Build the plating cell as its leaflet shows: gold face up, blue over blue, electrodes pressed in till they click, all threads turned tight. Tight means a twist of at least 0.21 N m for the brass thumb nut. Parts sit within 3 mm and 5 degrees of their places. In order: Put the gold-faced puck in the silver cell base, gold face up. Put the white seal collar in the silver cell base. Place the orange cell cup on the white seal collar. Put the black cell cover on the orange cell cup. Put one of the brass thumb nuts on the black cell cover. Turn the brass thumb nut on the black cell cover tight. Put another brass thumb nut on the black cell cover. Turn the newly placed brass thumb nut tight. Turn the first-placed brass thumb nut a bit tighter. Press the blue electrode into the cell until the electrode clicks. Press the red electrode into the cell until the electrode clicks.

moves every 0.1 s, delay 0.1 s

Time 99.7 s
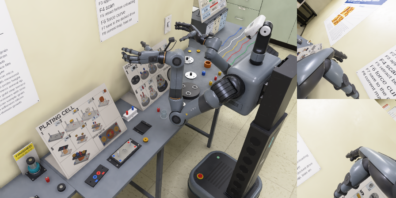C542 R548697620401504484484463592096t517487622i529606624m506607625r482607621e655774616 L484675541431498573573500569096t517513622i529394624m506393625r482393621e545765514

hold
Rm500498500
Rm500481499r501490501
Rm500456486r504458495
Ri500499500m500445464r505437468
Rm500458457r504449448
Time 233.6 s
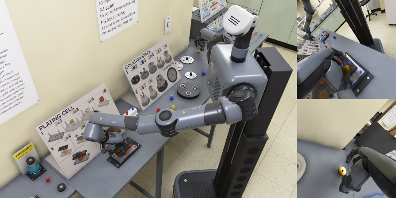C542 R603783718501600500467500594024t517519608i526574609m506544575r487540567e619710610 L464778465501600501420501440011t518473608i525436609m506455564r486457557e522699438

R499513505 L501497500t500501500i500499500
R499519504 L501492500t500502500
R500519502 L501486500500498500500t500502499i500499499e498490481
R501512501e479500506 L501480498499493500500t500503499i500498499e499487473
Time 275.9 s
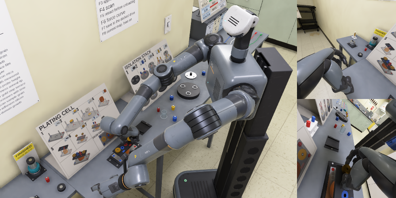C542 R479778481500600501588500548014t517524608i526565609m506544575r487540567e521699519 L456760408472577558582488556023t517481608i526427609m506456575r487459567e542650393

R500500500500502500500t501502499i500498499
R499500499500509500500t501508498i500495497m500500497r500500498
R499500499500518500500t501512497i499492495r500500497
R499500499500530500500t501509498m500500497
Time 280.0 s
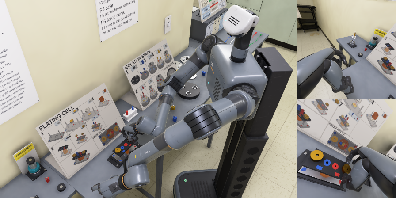C542 R479778482500600501433500574015t517524608i526566609m506545563r486543556e536733544 L456760408472577558582488556023t517481608i526427609m506456575r487459567e542650393

R499497500500472500500t500493500i501507500m500499505r500499504
R499496501499461500500t500497499m500498507r500498506e493492542
R499497501499456500500i500503500m500499508r500498508e492487548
R499498500500454500500m500500506
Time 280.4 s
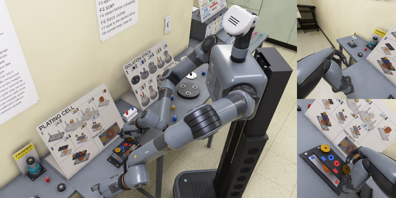C542 R479777483500600501404500529023t517519608i526573609m506543570r487540562e533730561 L456760408472577558582488556023t517481608i526427609m506456575r487459567e542650393

R499499499500454500500m500501504r500500504
R499499499499454500500m500500503e495477539
R499499499499454499500
R499499499499454499500m500500501
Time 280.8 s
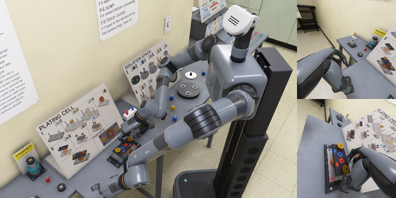C542 R478777482500600502408501461022t517520607i526573609m506544575r487540566e531721577 L456760408472577558582488556023t517481608i526427609m506456575r487459567e542650393

R499500498499455499500
R499500498499455499500e482461511
R499499498499457499500
R498498499499461499500
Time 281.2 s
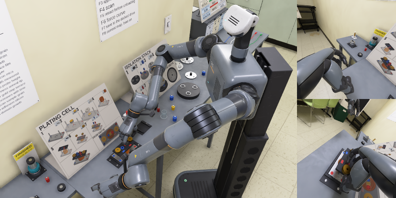C542 R478778482500600502453502412022t517520607i526573609m506544575r487540566e524705582 L456760408472577558582488556023t517481608i526427609m506456575r487459567e542650393

R499499499499464499500
R499499499499465500500
R500498498500464500500
R500498497500461499500
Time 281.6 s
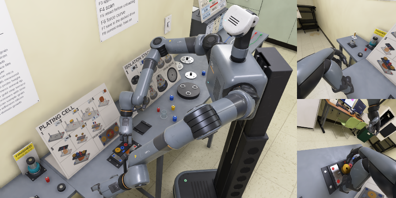C542 R477777482499600501505501400022t517520607i526573609m506544575r487540566e517696575 L456760408472577558582488556023t517481608i526427609m506456575r487459567e542650393

R502499496500458498500
R503499497500455498500
R503499497500454499500
R503499497500454499500
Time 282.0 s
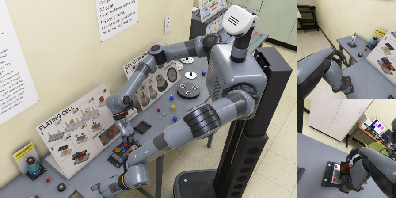C542 R478777481499600500566501425022t517520607i526573609m506544575r487540566e514700559 L456760408472577558582488556023t517481608i526427609m506456575r487459567e542650393

R503499498501454499500e497497442
R503499499501453500500
R503499499501454500500
R503500500501454500500
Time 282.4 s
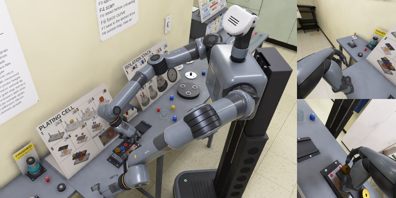C542 R478777481499600499599500485022t517520607i526573609m506544575r487540566e515699535 L456760408472577558582488556023t517481608i526427609m506456575r487459567e542650393

R503502500501454500500
R503503500502460500500
R503503500502469500500
R502502501501481500500
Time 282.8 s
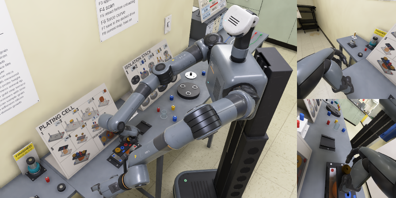C542 R479778481500600500590500543022t517520607i526573609m506544575r487540566e521700520 L456760408472577558582488556023t517481608i526427609m506456575r487459567e542650393

R501501501501492500500
hold
hold
Ri500499499
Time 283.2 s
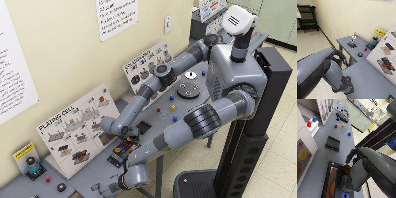C542 R479778481500600501587500549022t517520607i526573609m506544575r487540566e521700518 L456760408472577558582488556023t517481608i526427609m506456575r487459567e542650393

R500499499500501500500t500505500i499494499
R500499498
hold
Rt500502500i499496500
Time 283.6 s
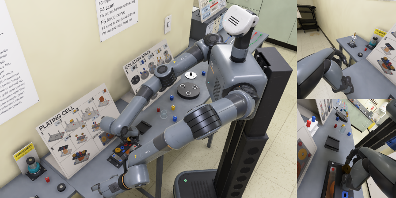C542 R479778481500600501588500548015t517524608i526567608m506544575r487540566e522700517 L456760408472577558582488556023t517481608i526427609m506456575r487459567e542650393

R500500501500501500500t500502500i499496500
Rt500502500i499496500
R500500500500501500500t501500499i500498499
R500500500500502500500t501505498i500495497m500500497r500500498
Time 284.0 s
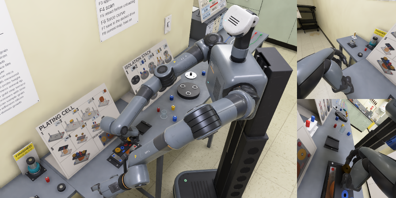C542 R479778481500600501588500547013t517525608i526565609m506544575r487540566e522700517 L456760408472577558582488556023t517481608i526427609m506456575r487459567e542650393

R500500500500509500500t501509496i499491495r500500497e498496503
R499500500500518500500t501510497m500500497
R499499500500530500500t501511497i499490496m500500497r500500497
R499499499499540500500i499489496m500500497r500500497
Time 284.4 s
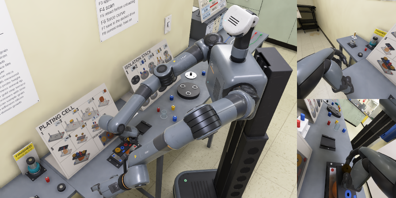C542 R479778481500600501598500521011t516527607i526564608m506544571r487541563e520699521 L456760408472577558582488556023t517481608i526427609m506456575r487459567e542650393

R499499500499545500500t503510497m500500497
R498499500499546500500m500500497r500500497e487502556
R498500500499546500500
R499500500500546500500m500500497r500501497
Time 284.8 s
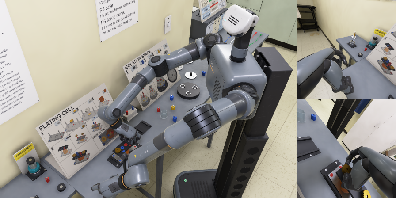C542 R478779480499600501589501454010t516527607i525564609m506544567r487541559e514700544 L456760408472577558582488556023t517481608i526427609m506456575r487459567e542650393

R499500501499546500500e500500555
R499500501499546500500m500500497r500501498
R499500502499546500500
R499501502499545500500e507490540
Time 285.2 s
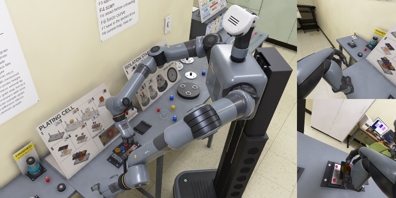C542 R478779481500600502538501407010t516527608i525564609m506544564r487542557e516699567 L456760408472577558582488556023t517481608i526427609m506456575r487459567e542650393

R499500502499540501500
R500500502499535501500
R500501501499532500500e507500518
R501501501500532500500
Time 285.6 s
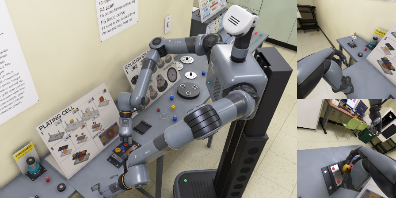C542 R477779482501600501483501401010t516527608i525563609m506544564r487542557e518695577 L456760408472577558582488556023t517481608i526427609m506456575r487459567e542650393

R501500501500532501500
R501501501500535501500
R501501501500540501500
R501500501500545501500
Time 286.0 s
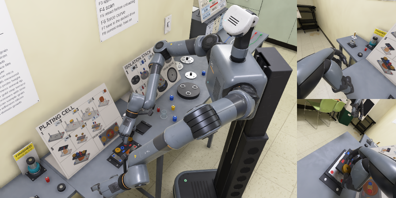C542 R478779482502600501435502424010t515527608i525564609m506544564r487542557e525708582 L456760408472577558582488556023t517481608i526427609m506456575r487459567e542650393

R501500501500546502500
R501500501501546502500
R502500500501546501500e507527469
R502500500501546501500
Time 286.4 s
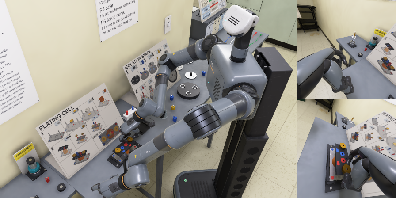C542 R478779482501600500401501484010t515527608i525564609m506544564r487542557e531723573 L456760408472577558582488556023t517481608i526427609m506456575r487459567e542650393

R501500500501546500500
R502500500501546500500t505510496m500501499r500501500e504517454
R502500500502546500500
R501500499502542500500
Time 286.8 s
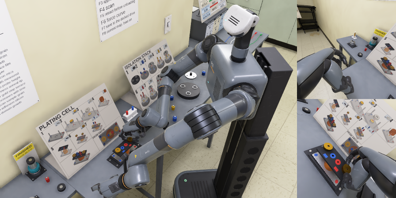C542 R479779482500600499414501551011t516527608i525563609m506545563r486543557e533731554 L456760408472577558582488556023t517481608i526427609m506456575r487459567e542650393

R501500499502533500500
R501500499501521500500
R501500500501509500500
hold
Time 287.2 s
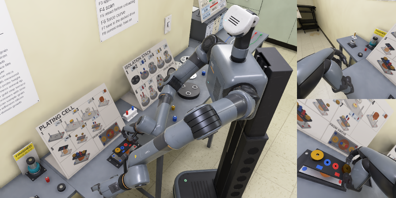C542 R479778482500600500436500577011t516527608i525563609m506545563r486543557e536733544 L456760408472577558582488556023t517481608i526427609m506456575r487459567e542650393

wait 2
R500500499t502506498i499494497
Rt500501500i500499500
Rt500499500i500501500
R500500500500498500500t500498500i500501500
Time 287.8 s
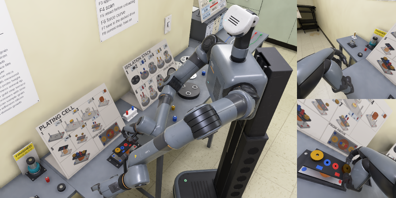C542 R479778482500600501436499577012t515527608i526565609m506545563r486543557e535733543 L456760408472577558582488556023t517481608i526427609m506456575r487459567e542650393

R500499500500490500500t501497500i500501499
R499498500500481500500t501497500i500502500e494496521
R499497501500469500500t501494500i501507500m500499504r500499503
R499496501500459500500t501496500i501507500m500500506r500499505
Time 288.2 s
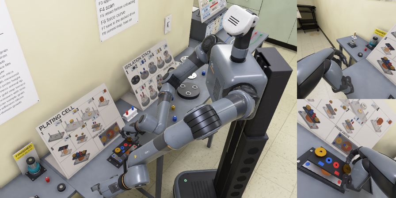C542 R479778482500600501417499555018t516522608i526568609m506545564r486542557e533731552 L456760408472577558582488556023t517481608i526427609m506456575r487459567e542650393

R499496501500455500500i501505500m500500506r500499505e492485546
R498497500500455500500i500501500m500500506r500499505e492481545
R498499499499454499500m500500505r500499505
R499500499499454499500m500499505
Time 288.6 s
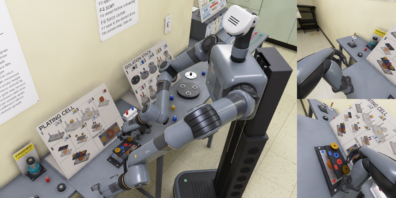C542 R478777482500600501401500489022t517520608i526573609m506544572r487541564e530724571 L456760408472577558582488556023t517481608i526427609m506456575r487459567e542650393

R499499499499454500500e494473532
R498499499499454500500r500500501
R498499499499454499500
R499499499499455499500
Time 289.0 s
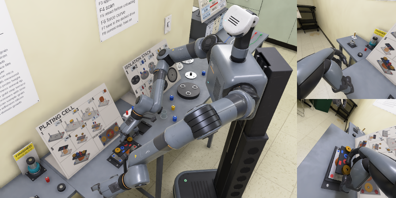C542 R478777482501600501431501428022t517520608i526573609m506543575r487541566e526711581 L456760408472577558582488556023t517481608i526427609m506456575r487459567e542650393

R499499499499460500500e480457499
R498499499499465500500
R498499499500466499500e482466485
R499499499500467499500
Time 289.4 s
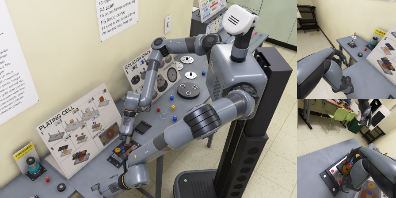C542 R478778482500600501480501402022t517520608i526573609m506543575r487541566e518695578 L456760408472577558582488556023t517481608i526427609m506456575r487459567e542650393

R500498498500467500500
R500498498500464500500
R501499498500459499500
R502499497500455498500
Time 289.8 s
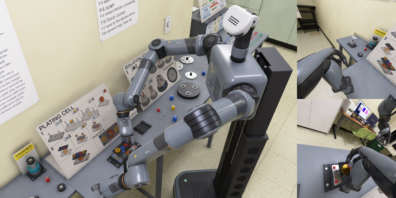C542 R477777481499600501535501406022t517520608i526573609m506543575r487541566e515697569 L456760408472577558582488556023t517481608i526427609m506456575r487459567e542650393

R502499497500454499500
R502499498500454499500e495501448
R503499499501454499500
R503499499501454500500
